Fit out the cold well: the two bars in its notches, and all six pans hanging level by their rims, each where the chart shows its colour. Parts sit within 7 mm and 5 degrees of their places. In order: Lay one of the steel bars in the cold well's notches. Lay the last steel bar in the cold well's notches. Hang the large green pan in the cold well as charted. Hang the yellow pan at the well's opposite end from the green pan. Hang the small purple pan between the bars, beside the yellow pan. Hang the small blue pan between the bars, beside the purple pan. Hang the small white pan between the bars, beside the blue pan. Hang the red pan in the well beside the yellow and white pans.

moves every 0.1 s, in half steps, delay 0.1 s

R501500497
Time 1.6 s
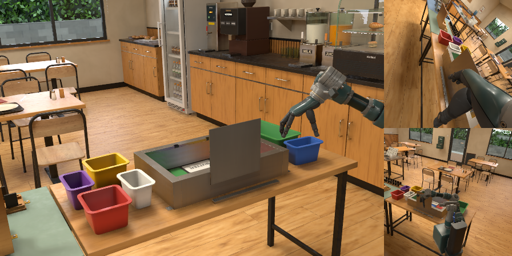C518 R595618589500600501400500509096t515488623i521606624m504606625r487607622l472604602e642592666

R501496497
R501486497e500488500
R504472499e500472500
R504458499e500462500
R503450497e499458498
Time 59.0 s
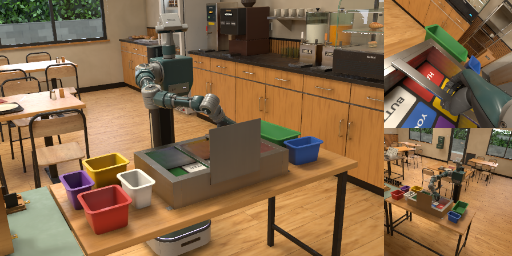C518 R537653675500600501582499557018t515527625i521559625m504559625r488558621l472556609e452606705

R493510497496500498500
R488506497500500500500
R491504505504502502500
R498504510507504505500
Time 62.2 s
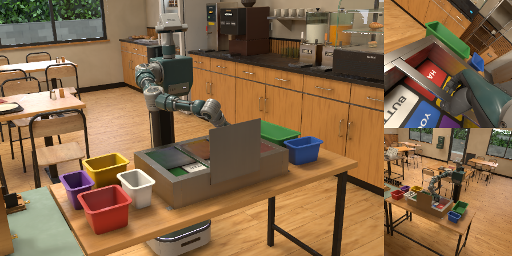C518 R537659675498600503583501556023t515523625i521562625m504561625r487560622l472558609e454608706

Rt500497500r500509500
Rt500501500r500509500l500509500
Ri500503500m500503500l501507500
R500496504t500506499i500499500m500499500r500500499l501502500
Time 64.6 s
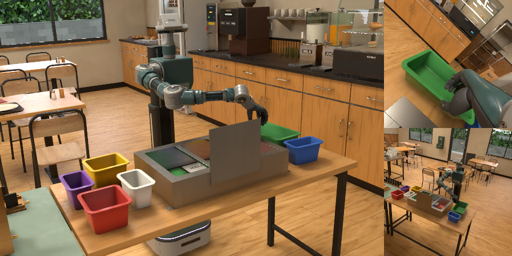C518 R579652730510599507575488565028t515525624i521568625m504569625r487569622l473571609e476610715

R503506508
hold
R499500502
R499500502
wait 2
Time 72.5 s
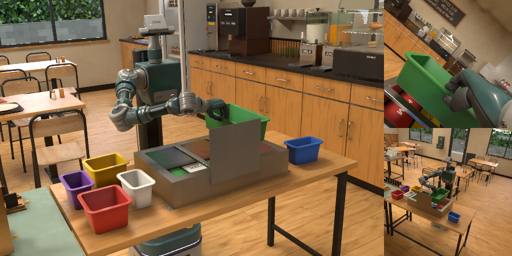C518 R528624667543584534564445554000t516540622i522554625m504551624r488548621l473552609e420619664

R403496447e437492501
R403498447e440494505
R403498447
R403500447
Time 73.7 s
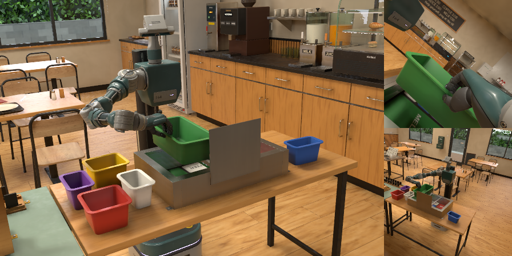C518 R471629634543583535562445555000t515540622i521554625m504551624r488548621l474552609e391615667

R478504489
R489500496
R494500500
hold
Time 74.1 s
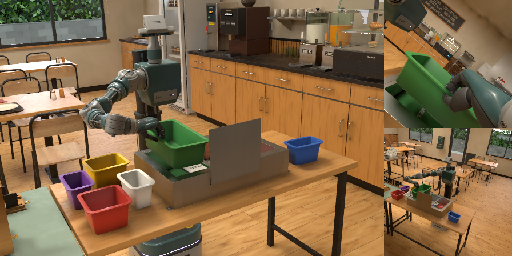C518 R463631630543583535562445555000t515540622i521554625m504551624r488548621l474552609e390615667

hold
hold
hold
hold
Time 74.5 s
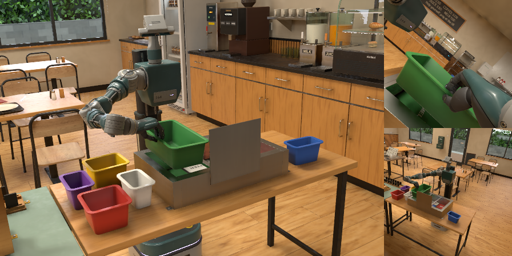C518 R462632630543583535562445556000t515540622i521554625m504551624r488548621l474552609e390615667

hold
R502496505
hold
hold
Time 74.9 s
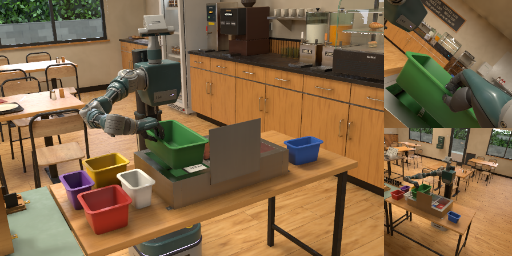C518 R463632630543584535562445556000t515540622i521554625m504551624r488548621l474552609e390615667

hold
R501510503499500497500
R501526503498498495500
R504544501496498494500
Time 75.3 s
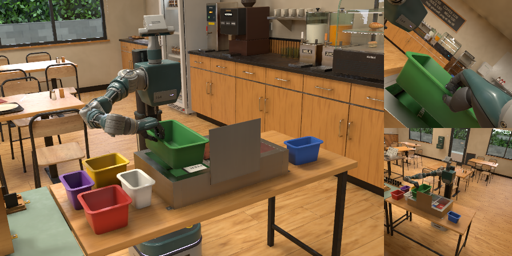C518 R463632630543584534562445556000t515540622i521554625m504551624r488548621l474552609e390615668

R504556501
R503562503496498499500e510516502
R503564503495498502500
R501554503494500504500
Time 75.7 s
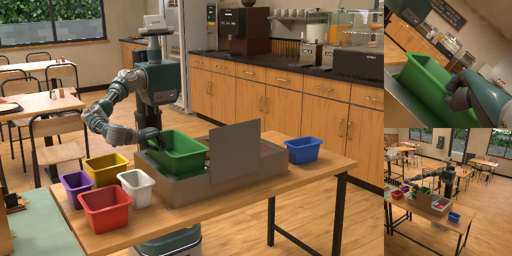C518 R463644629544583533560445558000t515540622i521554625m504551624r488548621l474552609e391619668

R500544504495500507500
R499526504498500506500t499520492r501493496l499500500
R500512504499500504500
R501504503
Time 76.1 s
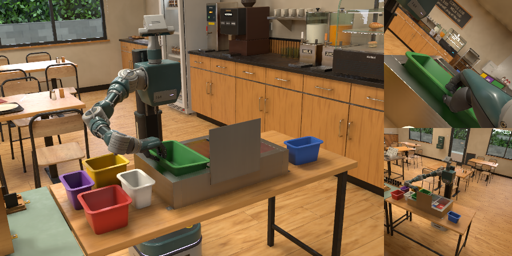C518 R463654629541586530562450560000t515539622i521553625m504551624r488548621l473552609e392621669

R501502503
hold
hold
hold
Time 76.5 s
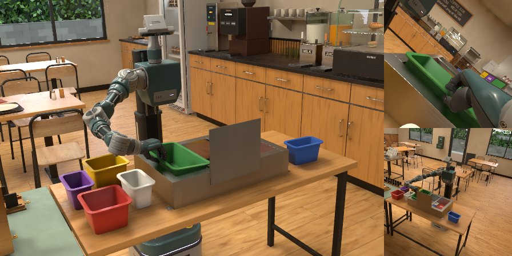C518 R463655629540587530563451560000t515539623i521553625m504551624r488548621l473552609e393622669

R500500504499500502500t499511496i499489495m500498499r501497498
Rt500499500i500499500m500499500r500499500
R501498503499500502500i500501500m500501500r500501500l500501500
R501494503
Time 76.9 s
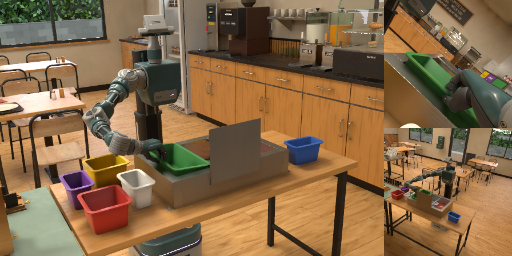C518 R463655629539587529563452560000t516539623i521554625m504551624r488549621l473552609e393622669

R499494502t499500500i500500499m500501499r500501499l500502500
R497492501l500501500
R496492500t499494500i500506499m500508500r500503499l500506500
R496492500t500486500i500513499m500512500r499522501l499513501
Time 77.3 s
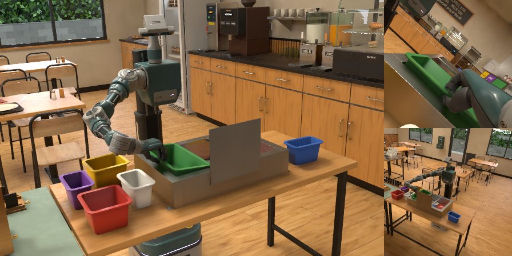C518 R464655629538588529564452560003t515537623i521557625m504553624r487550621l473554609e393621669

Rt500484501i500514500m500516501r500521500l498514501
Rt500486500m500510501r501514500l500510500
R500498504t500495501i500502501m500504501r501503500l501506500
Ri500498501
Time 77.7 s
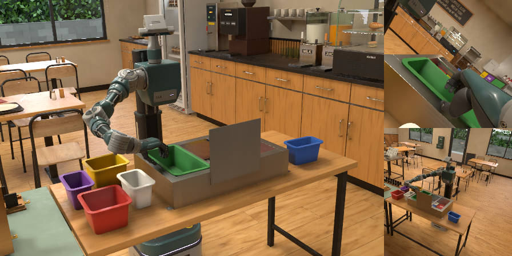C518 R463654629539587529564452560032t515523624i521570625m504568625r487570621l471568609e392621669

Rr500499500
R501498503t500499501
R500482504t500500501
R502462505
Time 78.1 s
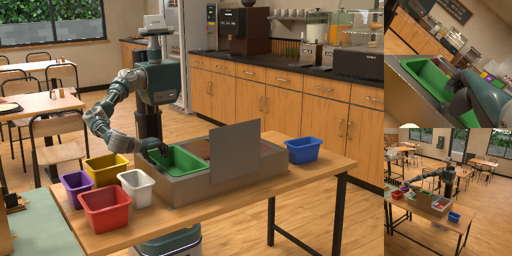C518 R463653629539588529564452560032t515522624i521569626m504568625r488569621l473570609e392621669

R500450504t500503500
R500452504t500504499
R501470503
hold
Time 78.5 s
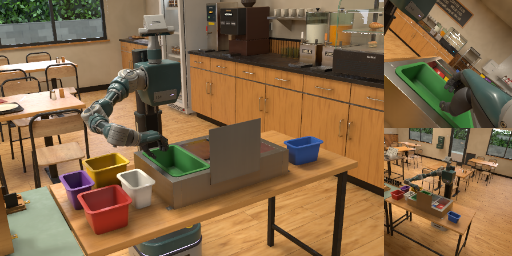C518 R463645629538588529564452560030t515523625i521568626m504568625r488569621l473570609e391618668

R501498503
hold
B499500499
B495501492
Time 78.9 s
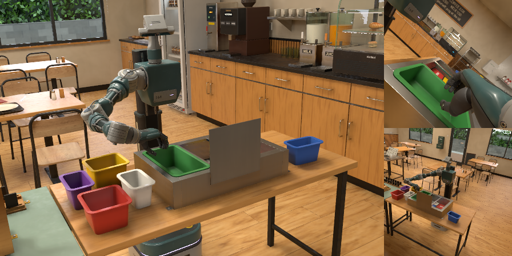C518 R463644629539587529563452560028t515525624i521568626m504568625r488569621l473570609e391618668

B487503479
B477505462
B468507448
B460509437
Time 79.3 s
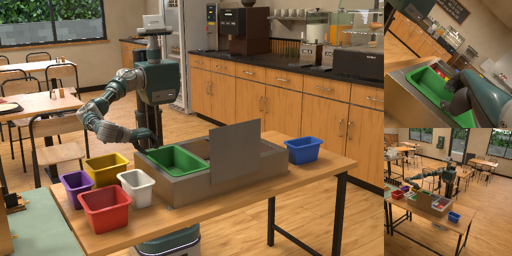C518 R450644634540587527568452556028t515525624i521568626m504568625r488569621l473570609e384618676

B456511429
B453512425
B454512424
B455512427
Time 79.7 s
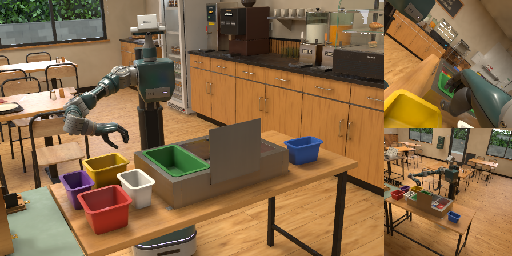C518 R416644655545587518578452541028t515525624i521568626m504568625r488569621l473570609e360618707

B460511433
B465509443
B473506456
B482504470
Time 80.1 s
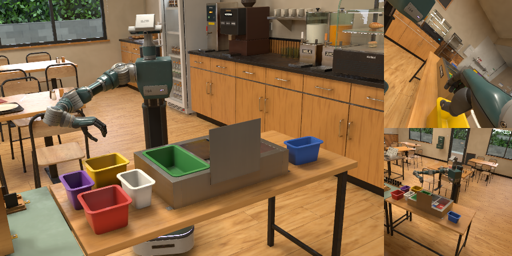C518 R392643676548587510583452527028t515525624i521568626m504568625r488569621l473570609e344618742

B492501486
hold
hold
hold
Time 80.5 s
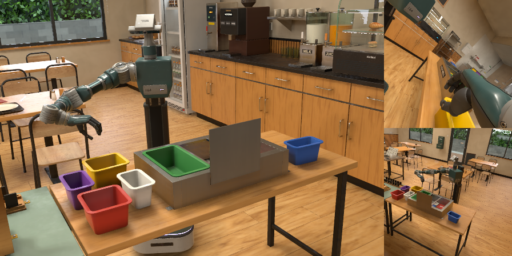C518 R385644683548587507585452522028t515525624i521568626m504568625r488569621l473570609e341618752

hold
hold
hold
hold
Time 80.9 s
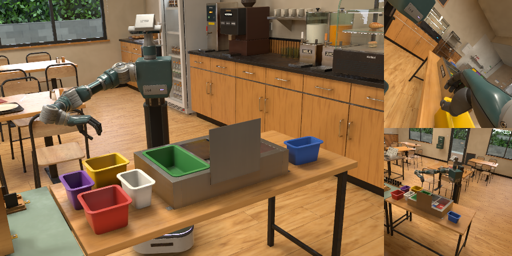C518 R384644683548587507585452523028t515525624i521568626m504568625r488569621l473570609e340618752

hold
R505498495500508502500
R509498489500518502500
R510498481500528502500
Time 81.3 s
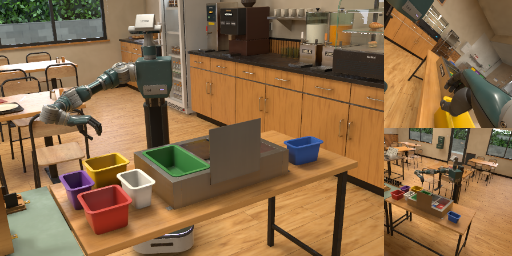C518 R385644682548588506586452519028t515525624i521568626m504568625r488569621l473570609e340618752

R511500476500534502500
R513498474502536504500
R515500472502538504500
R514498470501540504500
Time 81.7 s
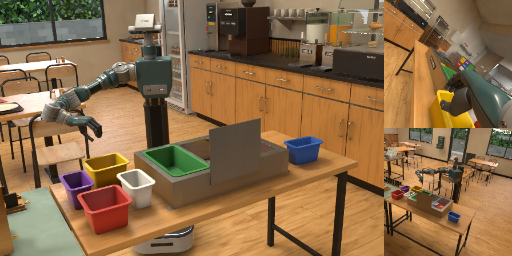C518 R387644677546589496589454498028t515525624i521568626m504568625r488569621l473570609e337619756

R515500472501540504500
R513500474501540504500e482494518
R513502474501538504500
R511506478501538504500
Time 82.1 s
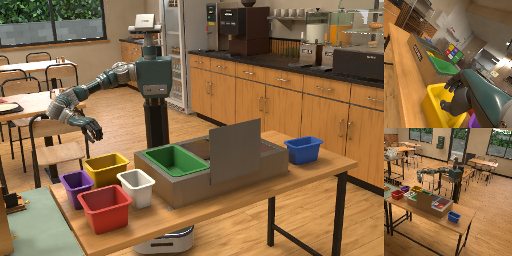C518 R389644670541590485585456472028t515525624i521568626m504568625r488569621l473570609e334619761

R512512484501540504500
R509520491500540502500
R507526495500538502500
R504532499502538504500
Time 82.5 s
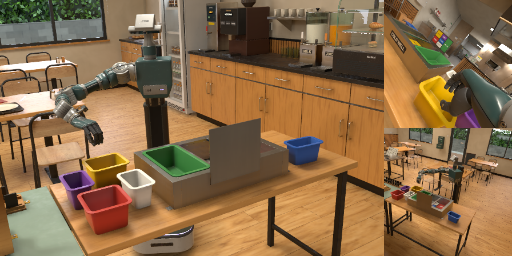C518 R390646666535591476577458452028t515525624i521568626m504568625r488569621l473570609e330618766

R504530499502536504500
R504524501501528504500e489484511
R504516501500520502500
R502508502500512500500
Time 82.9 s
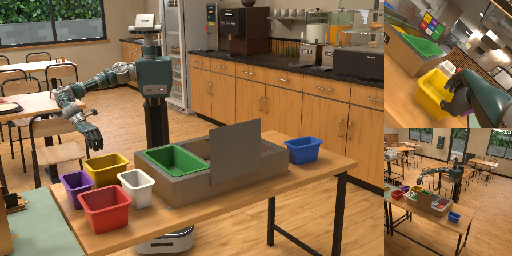C518 R390653665526592470563460433028t515525624i521568626m504568625r488569621l473570609e327616770

R502506502500508500500
hold
R502500502500502502500
hold
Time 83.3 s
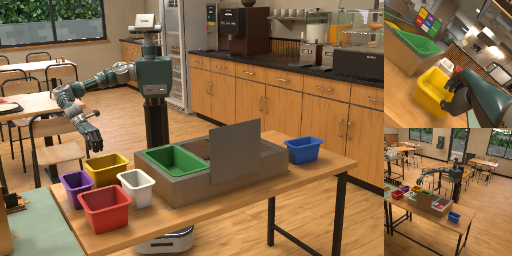C518 R390654665525592469559460430028t515525624i521568626m504568625r488569621l473570609e327615770

hold
hold
R506510503500500498500
R509524505
R507536505500500498500
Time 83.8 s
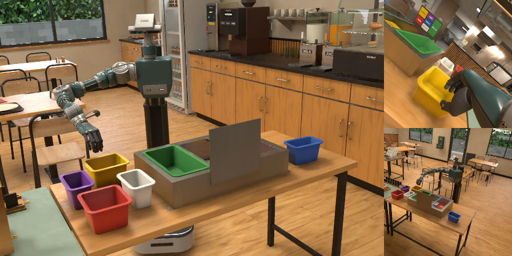C518 R390655665524592469559460430028t515525624i521568626m504568625r488569621l473570609e327615770

R506538503
R504536503
R504528501t500502500i500496500m500497500r500498500l500497500
R506516499t500504500i500494500m500495500r500496500l500495500
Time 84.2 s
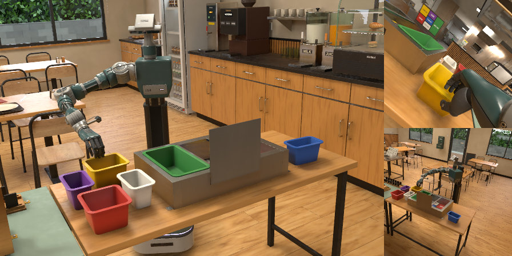C518 R391663665525592469559460430028t515525624i521568626m504568625r488569621l473570609e328618770

R507504495i500493499m500495500r500496500l500495500
R507498493t500504500i500493499m500495500r500496500l500495500
R505498495t500504500i500494500m500495500r500496500l500494500
Rm500495500r500496500l500494500
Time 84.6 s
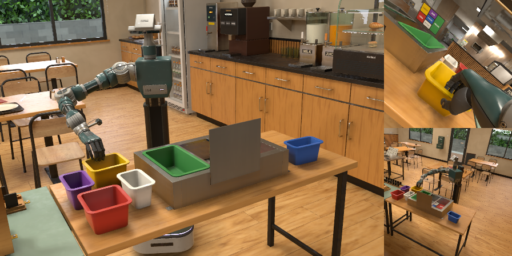C518 R392665664525592469559460430018t515529624i521561625m504563625r488565621l472565609e329620769

Rt500503500i500496500m500495500r500496500l500494500
Rt500504500i500494500m500495500r500496500l500494500
Ri500499500m500495500r500496500l500494500
Rt500504500m500495500r500496500l500495500
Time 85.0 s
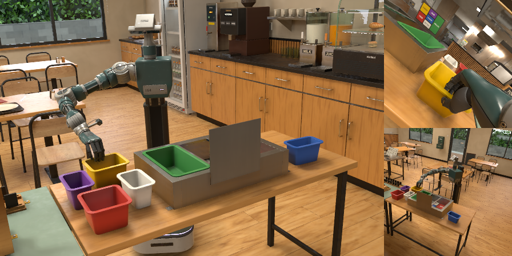C518 R392665664525592469559460430008t515533624i521556626m504557625r488560621l472558610e329620769

Rt500501500i500497499m500499500r500494500l500495500
Rt500509497i499491498m501498499r500491500
Rt502518493i499487495m501496497
Rt502524490i498485494m501494497l501498499
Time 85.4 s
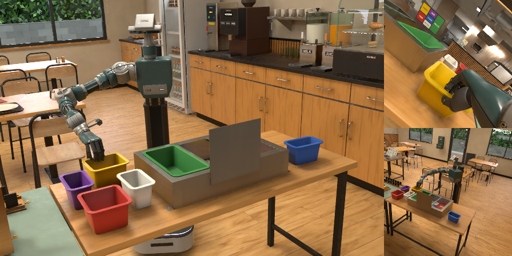C518 R392665664525592469559460430004t515535624i521555626m504554626r488553622l472552610e329620769

Ri499486494m500495497r500496498
Ri499485494r501496498l501497499
R502498500l501498499
hold
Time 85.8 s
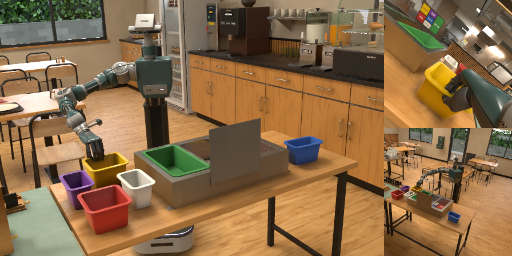C518 R392665664525591468559459430000t516539623i522553626m504552624r487550622l472551609e329620769

Rl501498499
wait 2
R500474502
R500446502500502500500
R500414500500502500500
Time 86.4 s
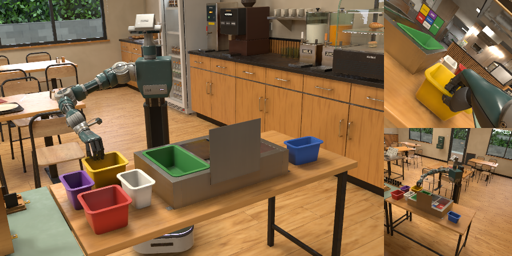C518 R392662664526591469559459430000t516539623i522553626m504552624r488549621l472550609e329619769

R502396500e490462497
R502384500e491456493
R502384504
R499388508
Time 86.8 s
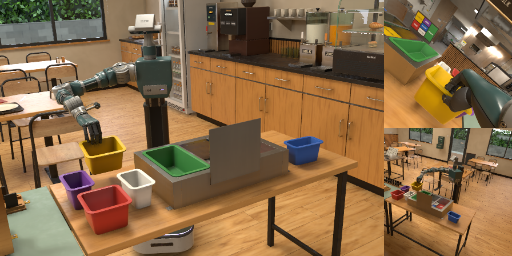C518 R392644663526591469558459430000t517539623i522554626m504551624r488549621l472550609e327612769

R494400517t500519492i498484493m500497499l501499500
R486420532
R476444547
R471468556
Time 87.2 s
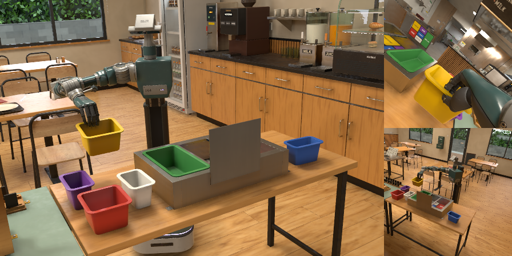C518 R389622668526591469558459430000t517539623i523553626m504551624r488549621l472551609e325605770

R473486554500500500500
R486496536
R498498514t499519492i496484493l501498499
hold
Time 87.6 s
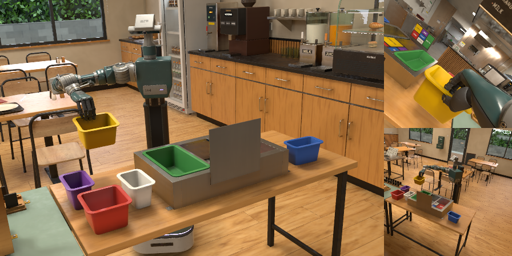C518 R384620677526591469558459430000t517539623i523553626m504551624r488549621l472551609e320602780

hold
B501500501
B502503507
B504509519
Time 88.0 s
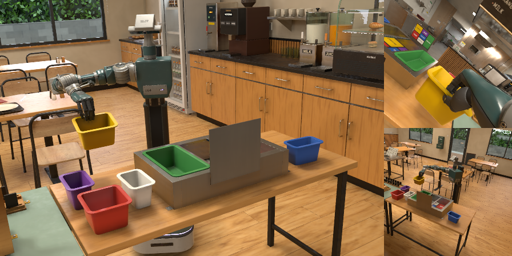C518 R385620676526591469559460430000t515539623i517554626m504551624r488548621l473549609e320602780

Ri503482493l499500500 B506517535
B509525549
B510530560
R504498502 B512534569
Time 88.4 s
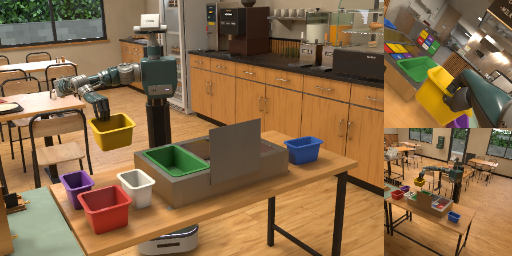C518 R403620670528591471564459435000t515539623i516554626m504551624r488548621l472549609e331602767

B512537575
B513539578
Ri503482492l501500500 B512539578
B512537576
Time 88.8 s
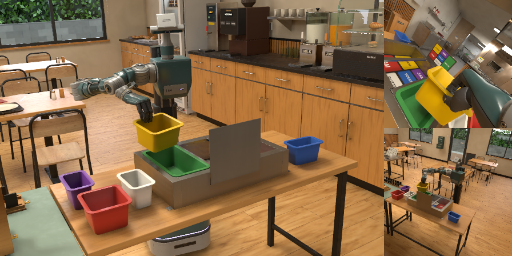C518 R458620661534592479578460452000t515539623i517553626m504551624r488548621l472549609e360602741

B511534571
Rt500519493i499484493l500499500 B511530562
B509525551
B507519539
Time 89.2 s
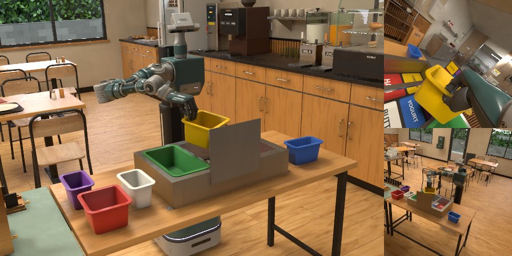C518 R504620664538592486586460468000t515539623i518553625m504551624r488549621l473550609e393602723

Ri503482492r500498499 B504512525
B502505511
hold
Ri499485493m500498499
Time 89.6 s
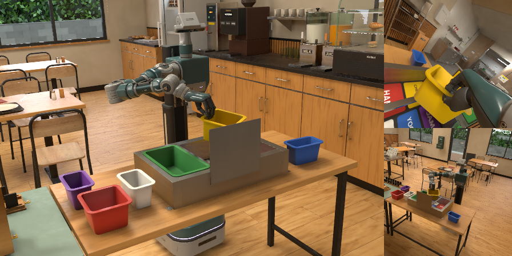C518 R518620666538592488588460474000t515539623i521553626m504551624r488549621l473550609e407602717

hold
hold
Ri500483493
hold
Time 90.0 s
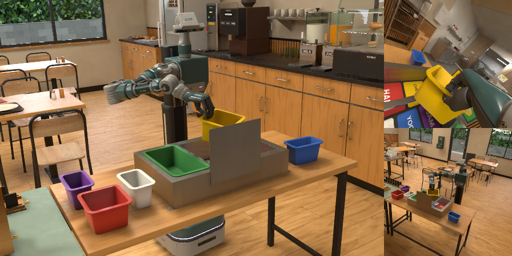C518 R517620666539592488588460473000t516539623i520554626m504551624r488549621l472550609e407602717

hold
Rt496520492i494490496l499498499
hold
hold
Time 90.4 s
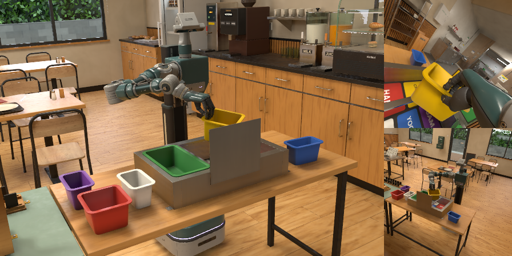C518 R517620666539591488588460473000t518538624i525552626m504551624r488550622l472550609e407602717

R525498512498510499500t497519492i496486493m501498499r501496498l502499500
R550500520496520498500i496484493
R578500531494528495500
R591500533492534494500
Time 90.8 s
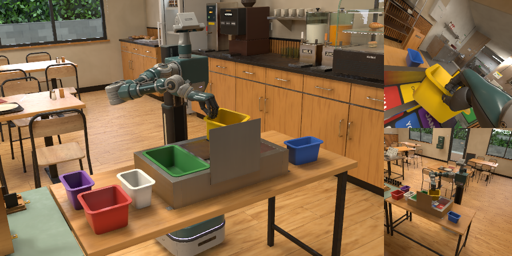C518 R524620668538591484585459466000t516539623i520554626m504552625r488550621l473549609e409603716

R600504538493536492500t499517493i501481491
R598512537491540491500
R591526533491540491500
R581534531491538491500i498485494l499499499
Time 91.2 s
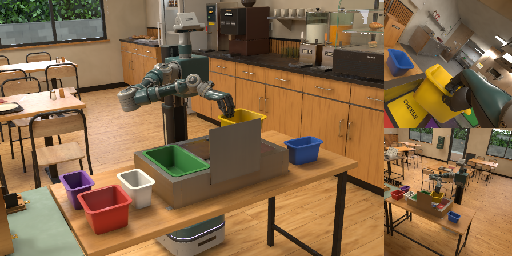C518 R541622674536589472574454450000t516539623i522553625m504552625r488549621l473550609e424609708

R561534525493530492500
R542530518494520495500
R522520511496512498500
R513512506498508499500
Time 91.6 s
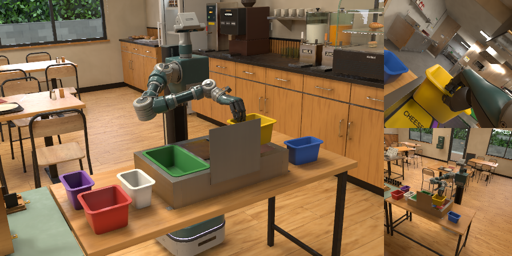C518 R555630679533586461559449438000t516538623i522553626m504551625r488549621l473549609e442620705

R506504505
R505502504
R503500504
hold
